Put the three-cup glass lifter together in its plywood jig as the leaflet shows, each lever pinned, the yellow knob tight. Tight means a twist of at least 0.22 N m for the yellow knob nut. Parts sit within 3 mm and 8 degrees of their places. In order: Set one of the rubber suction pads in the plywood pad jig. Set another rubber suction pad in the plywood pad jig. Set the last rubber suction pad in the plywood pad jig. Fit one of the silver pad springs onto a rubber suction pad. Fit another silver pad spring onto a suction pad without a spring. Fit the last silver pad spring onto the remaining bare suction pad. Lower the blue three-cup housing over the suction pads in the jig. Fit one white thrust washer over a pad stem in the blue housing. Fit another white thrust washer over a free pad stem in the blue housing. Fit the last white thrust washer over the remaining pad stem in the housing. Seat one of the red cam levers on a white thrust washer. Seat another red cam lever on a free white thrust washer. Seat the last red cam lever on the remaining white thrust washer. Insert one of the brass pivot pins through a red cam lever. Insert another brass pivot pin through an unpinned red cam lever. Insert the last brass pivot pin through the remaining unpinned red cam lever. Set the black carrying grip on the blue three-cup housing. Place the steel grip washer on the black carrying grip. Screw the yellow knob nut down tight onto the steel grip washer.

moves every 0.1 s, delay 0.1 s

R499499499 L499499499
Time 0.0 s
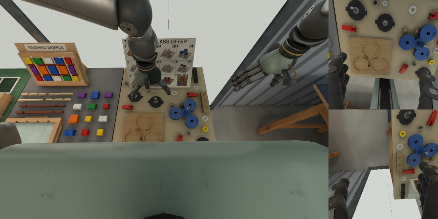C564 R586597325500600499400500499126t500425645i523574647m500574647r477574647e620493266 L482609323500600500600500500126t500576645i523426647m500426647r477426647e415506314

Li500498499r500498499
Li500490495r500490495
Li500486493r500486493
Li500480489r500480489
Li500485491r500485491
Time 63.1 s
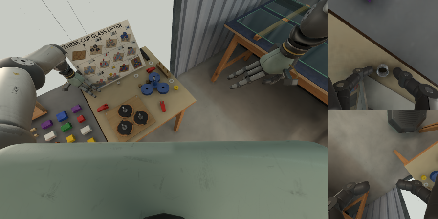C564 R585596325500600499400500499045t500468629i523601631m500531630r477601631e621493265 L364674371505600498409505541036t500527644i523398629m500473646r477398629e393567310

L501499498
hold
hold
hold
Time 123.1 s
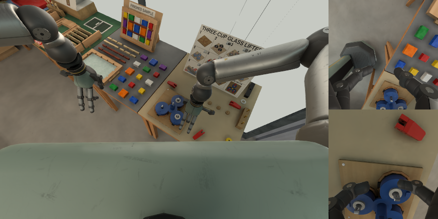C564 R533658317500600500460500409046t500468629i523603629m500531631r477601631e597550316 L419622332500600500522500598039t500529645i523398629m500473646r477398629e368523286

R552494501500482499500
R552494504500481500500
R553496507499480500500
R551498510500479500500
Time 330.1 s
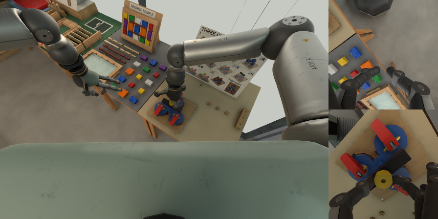C564 R509650332500600500469500595031t500475645i523584643m500524647r477579645e575550324 L419624332500600500405500470010t500515645i523398629m500487646r477398629e367528286

Ri500512492m500505500r500513492
Ri500511492m500503500r500516490
Ri500510492r500513491
R500499499500485501500i500508494r500510493
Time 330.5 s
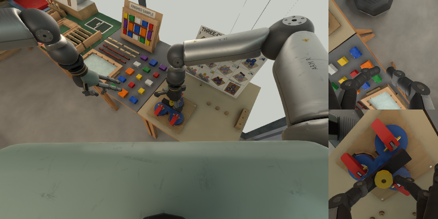C564 R509650332501600500469500595040t500471645i523596635m500528647r477595636e575550324 L418624332500600500405500470010t500515645i523398629m500487646r477398629e367528286

R500499500500461500500
R501499500500446500500i500503497r500504497e493487503
R500500500500443500500
R500499499500443500500i500503498
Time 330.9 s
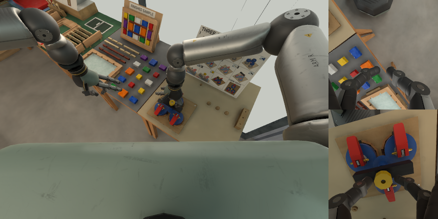C564 R508650333500600500421500561040t500470645i523600631m500528647r477602630e574546325 L418623332500600500405500470010t500515645i523398629m500487646r477398629e367528286

R501499499500442500500i500503498e493486501
R501500499500443500500r500502498
R500499500500443500500
R500499499500442500500e491485501
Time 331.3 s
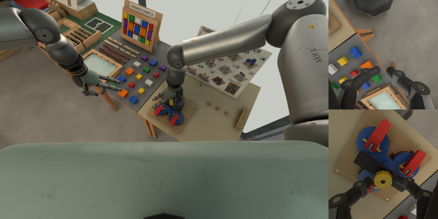C564 R508651333500600500402500479040t500470645i523602630m500528647r477601631e571541325 L419624332500600500405500470010t500515645i523398629m500487646r477398629e367528286

R500499499500442500500
R500500498500442500500i500502498
R501500498500442499500e489485499
R500499498500442500500
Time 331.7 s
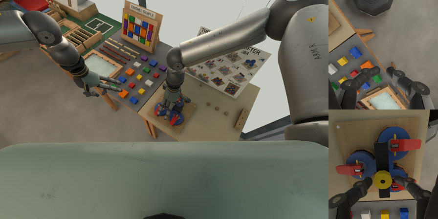C564 R508652333500600500455500411040t500470645i523601631m500528647r477601631e568536325 L419625332500600500405500470010t500515645i523398629m500487646r477398629e367528286

R500498498500443500500
R501498498500443500500e488484499
R502500498500443500500
R501500499500442500500e492491499
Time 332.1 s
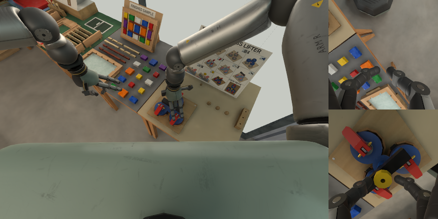C564 R508650332500600500539500408040t500470645i523601631m500528647r477601631e563528325 L419623332500600500405500470010t500515645i523398629m500487646r477398629e367528286

R501500498500443500500e495495499
R502499498500443500500e499499500
R502499498500442500500e499499500
R502499498500442500500e500500500
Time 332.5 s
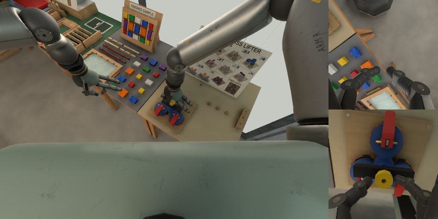C564 R508650332500600500596500471040t500470645i523601631m500528647r477601631e561525324 L419623332500600500405500470010t500515645i523398629m500487646r477398629e367528286

R502499499500443500500e498499500
R502499499500443500500e499500500
R501500499500443500500i500502498m500499500r500502498e498499500
R502500499500442500500t500503500m500496500
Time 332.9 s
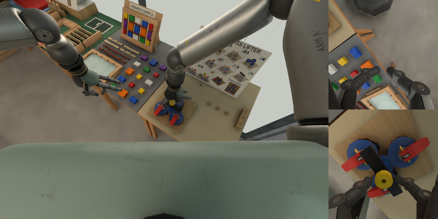C564 R508650332500600500584500554040t500470645i523601631m500528647r477601631e560524324 L419624332500600500405500470010t500515645i523398629m500487646r477398629e367528286

R502499500500441500500t500505500m500494500
R501499499500458500500r500502498
R501499498500481500500t500504500m500494500
Rt500504500m500499499
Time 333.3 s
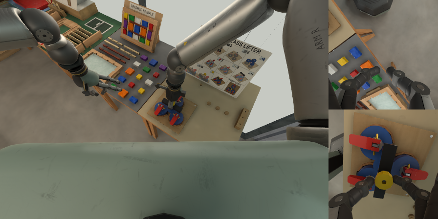C564 R509650332500600500528500596032t500474645i523600631m500524647r477600631e556520323 L419624332500600500405500470010t500515645i523398629m500487646r477398629e367528286

Rt500504500m500499499
Rt500504500
R501499499500501500500t500501500m500497499
R500499499500518500500t500503499i500501499m500491498r500501499e508511503
R500499499501541501500t500507498i500497502m500485496r500498502e520522505
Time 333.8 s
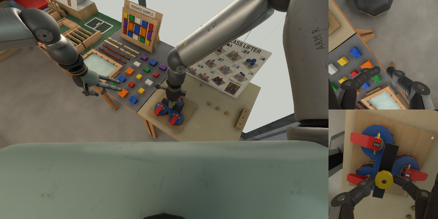C564 R509650332500600500527500596029t500478645i523600631m500524647r477600631e556520323 L419624332500600500405500470010t500515645i523398629m500487646r477398629e367528286

R501500499501553501500t500508497i500494505m500483495r500494505
R502500498500556500500t500509497i500493505r500493505
R501499497500558500500i500495503r500493505
R500499497500558500500i500496503r500495504
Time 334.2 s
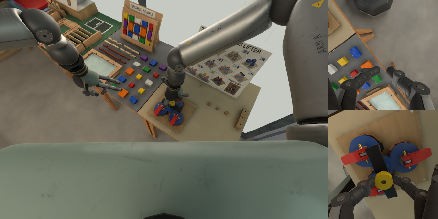C564 R508651332500600500584500555027t500478645i523594637m500522646r477595636e564528325 L419624332500600500405500470010t500515645i523398629m500487646r477398629e367528286

R500499498500558500500i500494504r500493504
R500499498500557501500e508514501
R500499498500557501500i500497502
R499499498500558500500i500498501r500495503
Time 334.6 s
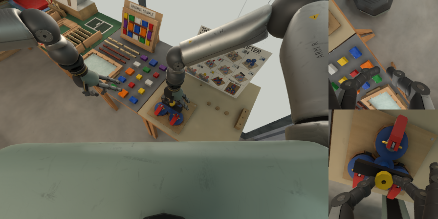C564 R508651332500600500596500471027t500478645i523587641m500522646r477586641e568536325 L419624332500600500405500470010t500515645i523398629m500487646r477398629e367528286

R499499499500558500500r500494503
R499499499500558501500e505514499 Le501500501
R499499499501558501500i500499501
R499499499501558500500i500498501r500497501e503509499
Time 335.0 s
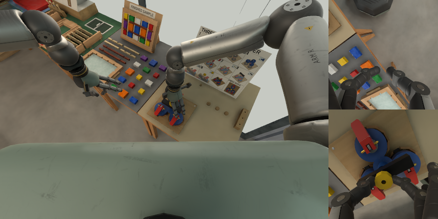C564 R508651332500600500540500408027t500478645i523585642m500522646r477581644e571542325 L418624332500600500405500470010t500515645i523398629m500487646r477398629e366528286

R499499500500557501500i500499500
R499499500500558501500i500502499e504509499
R500499500500558501500i500499500
R500499500500558500500
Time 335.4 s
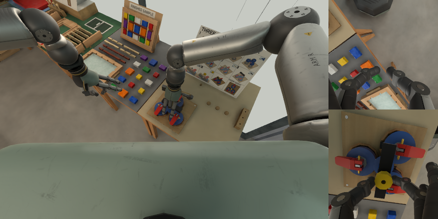C564 R508651333500600500455500411027t500478645i523585642m500522646r477578645e573546325 L418624332500600500405500470010t500515645i523398629m500487646r477398629e366528286

R500499500500557500500i500500499e500506500
R500499500501558500500i500498501e497497501
R501499500501557500500i500496502e500496500
R501499500501558501500e500498500
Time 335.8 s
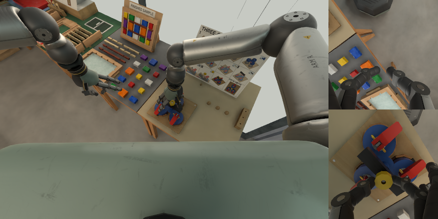C564 R508650333500600500403500476027t500478645i523583643m500522646r477577645e574548325 L418623332500600500405500470010t500515645i523398629m500487646r477398629e367527286

R501499500500558501500e500500500
R501499500500557501500t500509497m500487496
R501499500500558500500t500504499m500494499e500499500
R502499500501557500500t500499500i500501500m500501500e497496501
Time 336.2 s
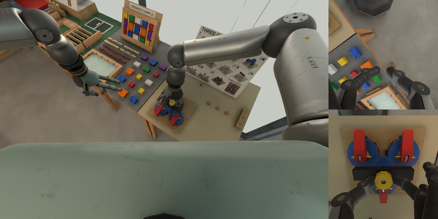C564 R508651333500600500414500550027t500478645i523579645m500522646r477577645e575549325 L418624332500600500405500470010t500515645i523398629m500487646r477398629e367528286

R502499499501540500500
R501499499500517500500m500501500
Rt500499500
Rt500498500m500501500
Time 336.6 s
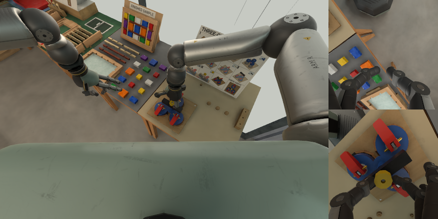C564 R509651333500600500465500594030t500476645i523580645m500524647r477577645e575549324 L419624332500600500405500470010t500515645i523398629m500487646r477398629e367528286

Rt500495500i500504498m500505500r500505498
Rt500494500i500510494r500513493
Rt500496500i500511493m500503500r500514492
Ri500515489r500513492
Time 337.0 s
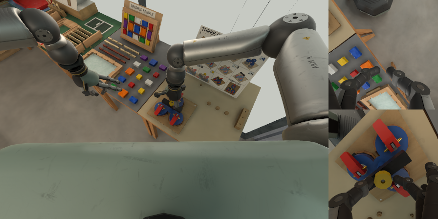C564 R508650332500600500465500594038t500472645i523584643m500527647r477582643e574549324 L418624332500600500405500470010t500515645i523398629m500487646r477398629e367528286

R502500499i500513490r500512491
R502500499500488500500i500510492r500510492
R501499499500465500500r500508494
R500499499500448500500i500503498e494488502
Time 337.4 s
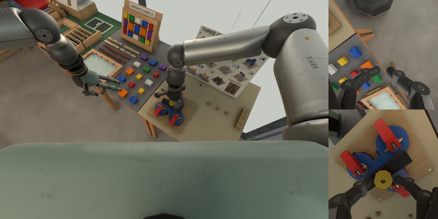C564 R509651332500600500463500593041t500470645i523598633m500528647r477596634e574548324 L418624332500600500405500470010t500515645i523398629m500487646r477398629e367528286

R500499500500443500500
R500499500500443500500
R500499499500444500500e492487501
R501500499500443500500
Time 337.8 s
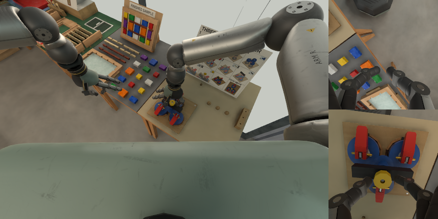C564 R508650333500600500405500531041t500470645i523603629m500528647r477603629e572543325 L418623332500600500405500470010t500515645i523398629m500487646r477398629e367527286

R501499499500442500500e491483501
R500499499500442500500
R500499499500442500500
R500500498500442500500e490487500
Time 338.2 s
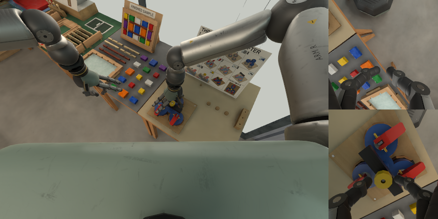C564 R508651333500600500414500448041t500470645i523602629m500528647r477603629e569537325 L419624332500600500405500470010t500515645i523398629m500487646r477398629e367528286

R500499498500443500500 Le500505501
R501499498500442500500
R501499498500443500500e487484498
R501499498500441500500e490489499
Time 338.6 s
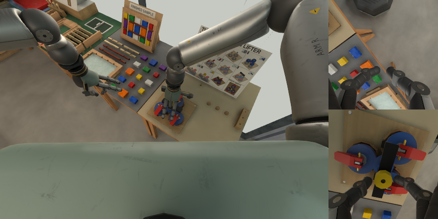C564 R508651332500600500484500401041t500470645i523602629m500528647r477603629e565531325 L418624332500600500405500470010t500515645i523398629m500487646r477398629e367529286

R501499498501442500500e497498500
R501499498500443500500e499500500
R502500499500443500500e499500500
R502500499500442500500
